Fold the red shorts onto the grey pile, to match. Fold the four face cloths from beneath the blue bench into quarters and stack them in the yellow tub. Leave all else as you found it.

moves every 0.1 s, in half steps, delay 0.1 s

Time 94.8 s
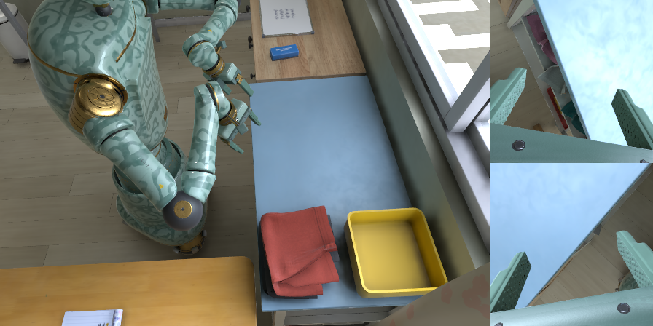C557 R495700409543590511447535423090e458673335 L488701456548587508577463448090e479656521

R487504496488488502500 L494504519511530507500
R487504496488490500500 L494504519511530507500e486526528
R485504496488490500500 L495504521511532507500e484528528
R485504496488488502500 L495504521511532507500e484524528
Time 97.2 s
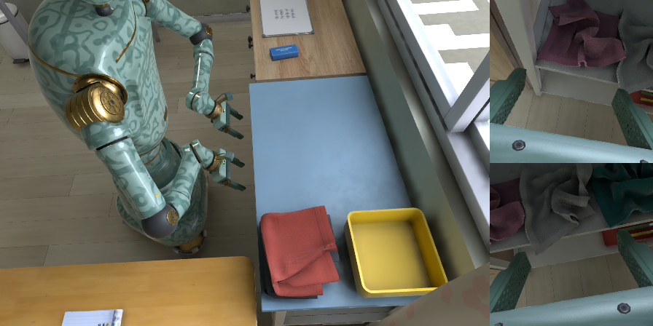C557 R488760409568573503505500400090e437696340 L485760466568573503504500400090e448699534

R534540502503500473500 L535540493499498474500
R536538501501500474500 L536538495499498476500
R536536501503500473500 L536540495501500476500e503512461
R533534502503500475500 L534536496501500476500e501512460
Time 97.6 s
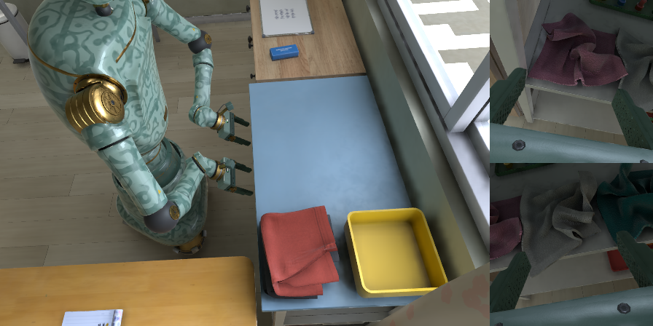C557 R495769409581559504505500400090e436701345 L492769465580559504505500400090e447702527

R520522501502500484500 L522522497500500484500e498508472
hold
R500498500
hold
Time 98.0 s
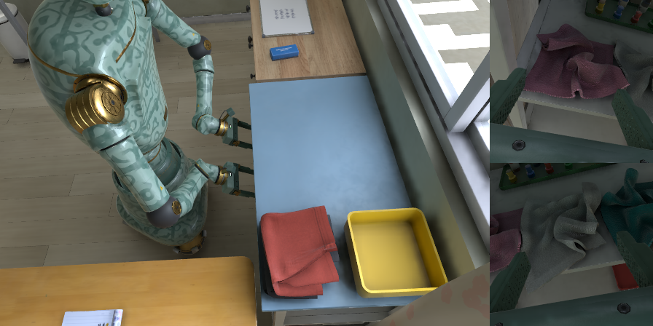C557 R498773410586551504505500400090e436704350 L496773464586551504504500400090e447704521

R500502498 L500500500
R498512500e482520498 L498510500e475528509
R496530503500500502500e462546499 L498528500e449560515
R494546501e452564502 L496546503e437580514
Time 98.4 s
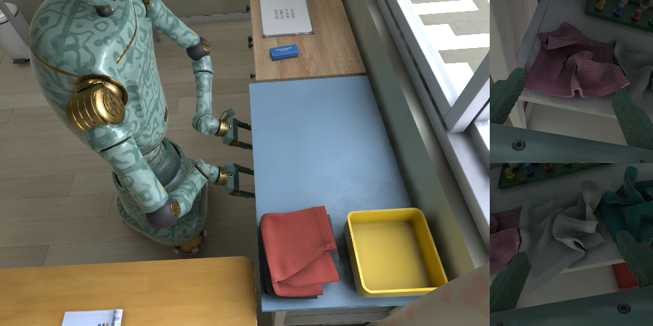C557 R498775410586552504505500400090e435705350 L496774464585552504504500400090e445705522

R498550500e454566506 L500550502500500500500e441580508
R498548500500500500500e459564507 L500548502e444574503
R500538502e462558505 L500538502e448568503
R500522502e462548503 L502520502500500498500e450558503
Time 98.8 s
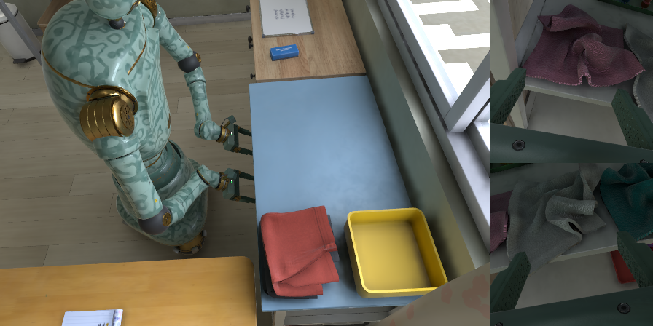C557 R498785409585552504504500400090e426718351 L496785464585553504505500400090e433721524

R500506500e470526504 Le460534499
R500496500500500498500e484508504
R500496500
L498502500500500498500
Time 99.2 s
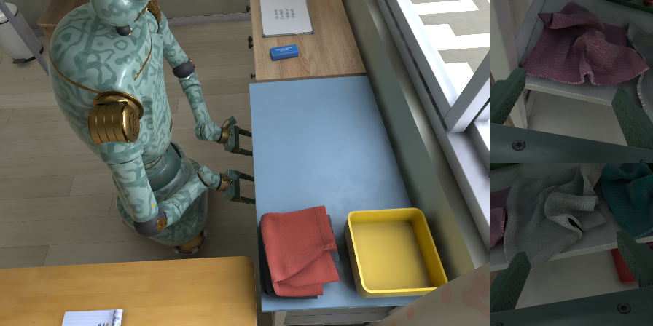C557 R498786410586552504505500400090e420725351 L496786465585552504505500400090e425729524

hold
B500497500
B499487500
B499474500
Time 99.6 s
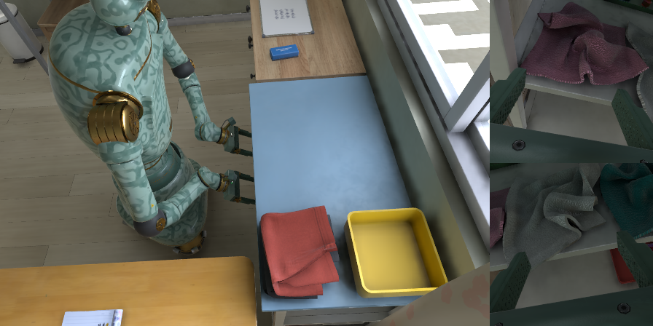C557 R498786409586552504505500400090e420725351 L496786464586551504505500400090e425729523

L499498496 B498465501
B498466501
B499477500
hold
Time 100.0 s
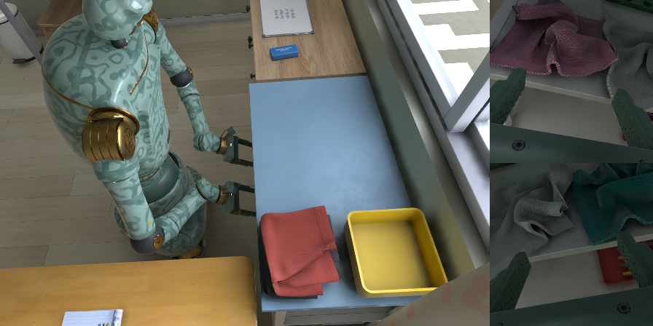C557 R498786395586551504505500400090e420725339 L496786450586551504505500400090e425729511

hold
hold
hold
hold
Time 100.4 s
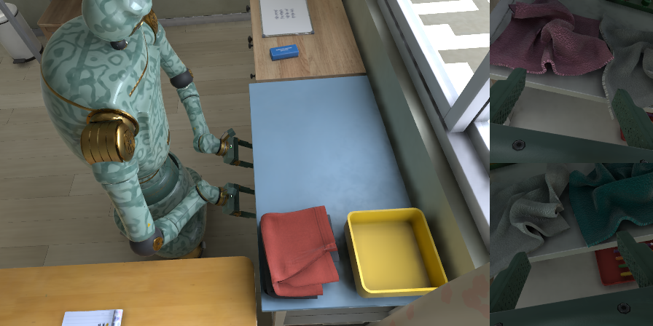C557 R498786395586551504505500400090e420725337 L496786450586551504505500400090e425729509

hold
hold
R500498500e523494493
Re551486485
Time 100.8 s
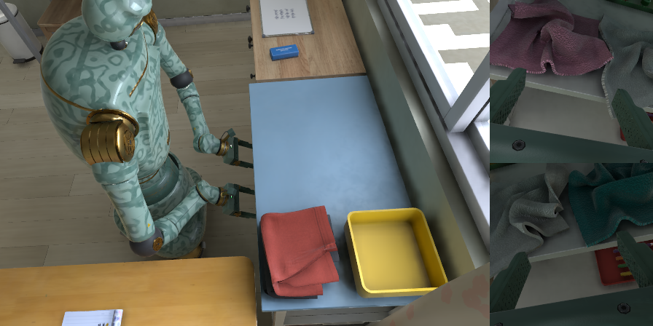C557 R498786395586552504504500400090e420725337 L496786450586551504505500400090e425729509

R502498498e566480483
Re569478489
Re568476493
R502500500500500500500e568476499
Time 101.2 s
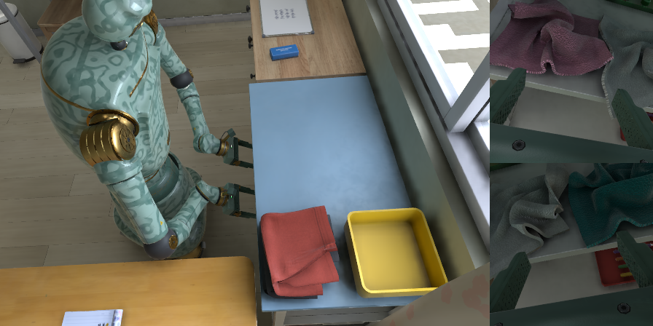C557 R498786395586552504505500400090e432721334 L496786450586551504505500400090e425729509

R502498498e567474505
R502498498500500498500e568472509
R502498500e567472516
Re565474522
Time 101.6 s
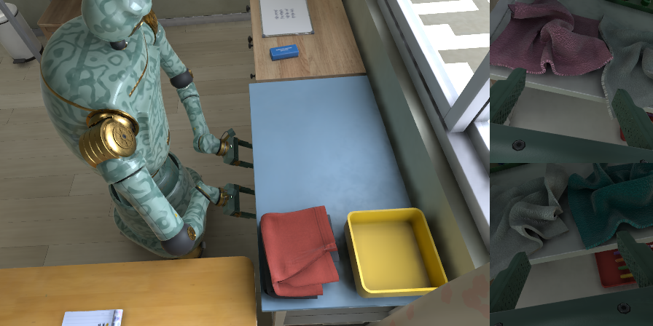C557 R498786395586551504505501400090e446715334 L496786450586551504505500400090e425729509

R502498502e564472526
Re560470530
R502498500e552472532
Re533484522
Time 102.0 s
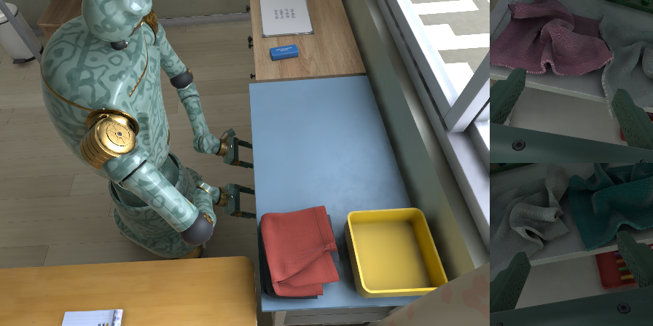C557 R498786395586551504505501400090e459710339 L496786450586551504505500400090e425729509

R500498500
hold
hold
hold
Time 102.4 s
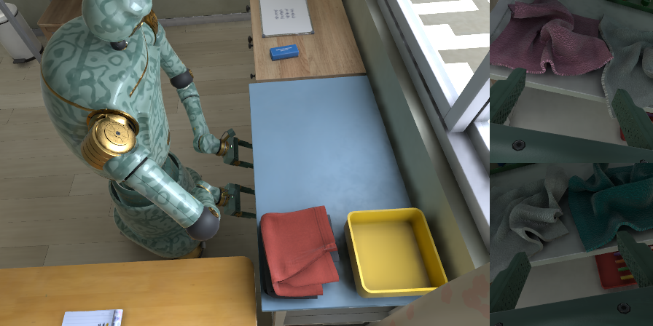C557 R498786395585552504504501400090e463707342 L496786450586551504505500400090e425729509

R504500501498498502460 L498502496488494502474
R508500503499496504460e501496496 L497504490476488503500
R509500505499494504460e501494492 L496506486470486504500
R508502503499494504487e501494492 L496506488470486504500
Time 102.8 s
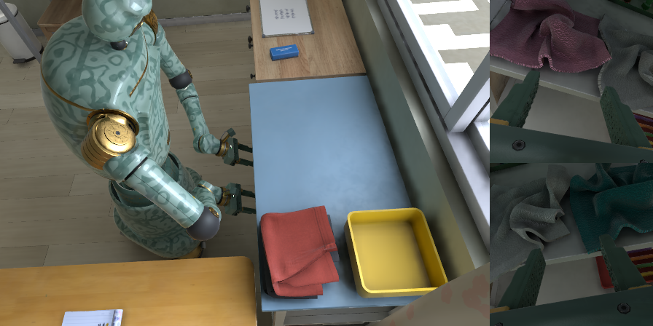C557 R500786395584553505506500400049e464707342 L495787449585553503510489401064e424729508

R511500505499494504500 L494506489470486504500
R511500505499496506500 L494504487470486504500
R511500505501496506500 L496504486470486504500
R509500505501494506500e503492494 L496506488470486504500
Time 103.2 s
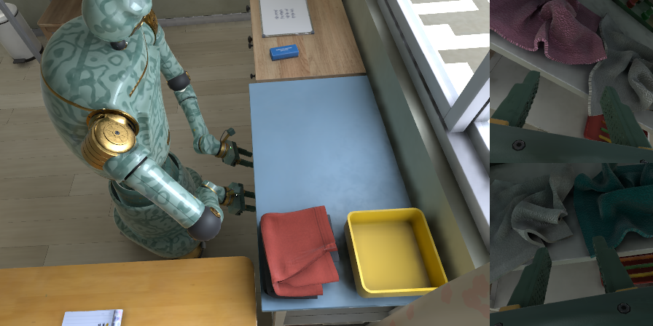C557 R502787396582557508510499401044e465705341 L494788446583556500520469407064e422730507

R510500503499494504500e499494490 L496506488470484504500
R508500503499494504500e501494492 L494506487470486504500
R510500503499494506500e506492497 L494504487470486504500
R511500505499496506500e510488499 L496504488472486504500
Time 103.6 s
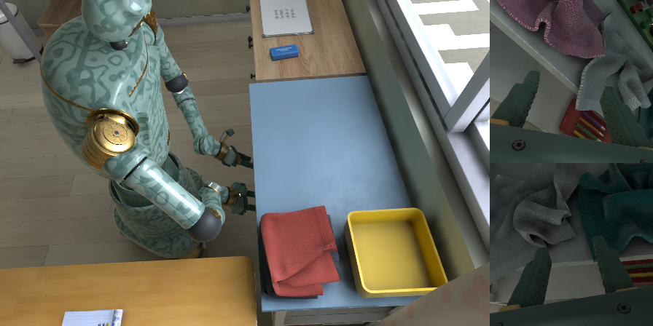C557 R504787397580559511514499401044e465704340 L494790443582557496531451419064e420731505

R511500505499496506500 L496504486470486504500
R509500505499494506500 L496506488470486504500
R510498503499494504500 L496504488470486504500
R508500503499496504500e503494496 L496504488472486504500
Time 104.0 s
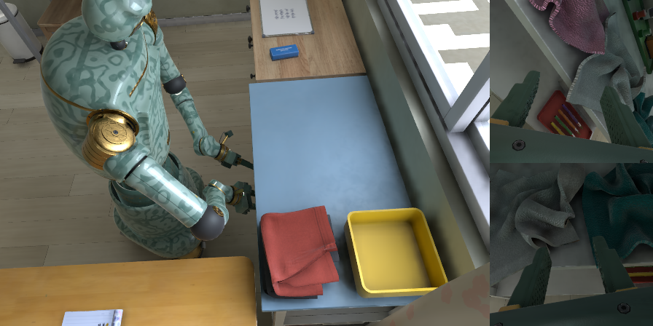C557 R506787398577563514518499402044e467701340 L493791441581559492540436435064e418731504

R508500503499496506500e499498492 L496504488470486504500
R508500503501494506500e499496492 L494504487470486504500
R511500505501494504500 L496504486470486504500
R511500505499494504500 L496506486470486504500
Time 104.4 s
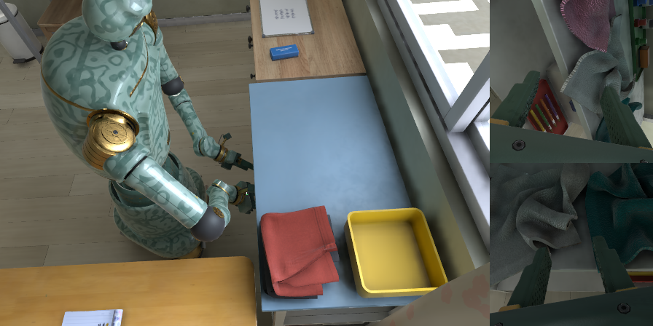C557 R508787399574565516522500402044e468700338 L492792438580559488548425454064e416732502

R509500505499494506500 L496506488470486504500
R509500505499496506500 L496504488472486504500
R511500505499496506500 L496504488472486504500
R509500505499494504500 L496504488472486504500
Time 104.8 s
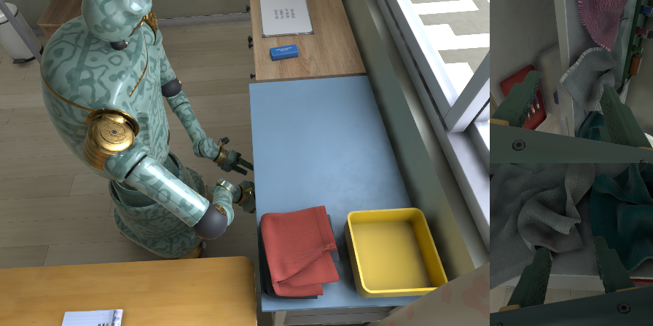C557 R510787400571568518525500403044e470698339 L492793435580558484554419476064e414732500

R506498501 L497502492482490502500
hold
hold
hold
R504510503501502496500 L510504499
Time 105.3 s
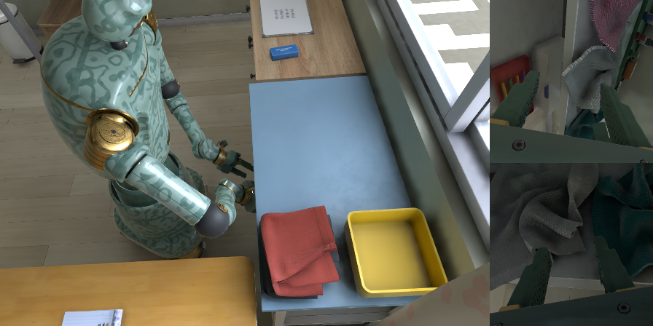C557 R511787400569569520528499404044e471697339 L491794434580557483556418488064e412732499

R509520507503502490500 L518510496
R511524511504500487500 L523512493e529500490
R511524511504500487500 L523512493e529498490
R511524509504502485500 L524512495e524498487
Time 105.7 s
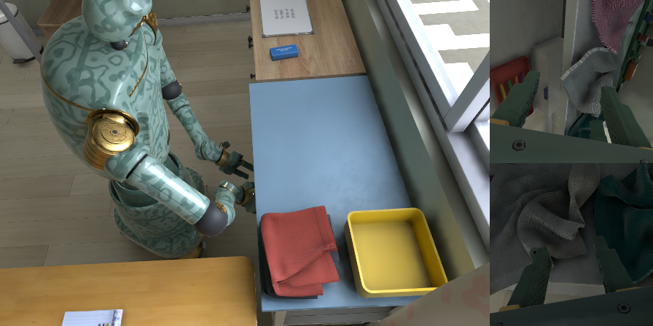C557 R513791401573565520527500404044e470701342 L494796433580557483556418487064e415732497

R511522509504502485500 L522512495
R509518505 L517510494
R506512503 L514508496
R506508501 L512508496
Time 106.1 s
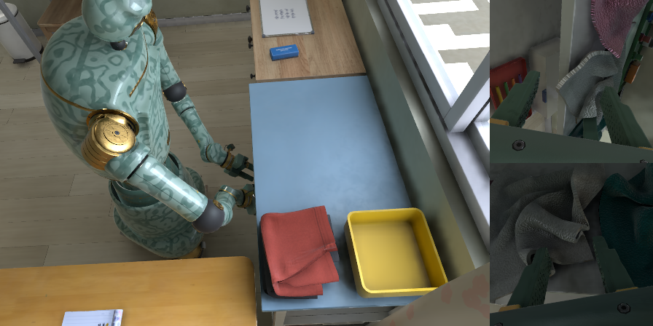C557 R515796403578558521526500403044e467707347 L499798432580557483556418487064e420732494

R506510501 L512508496
R506510501 L510506497
R504510501 L508506499
L506504499
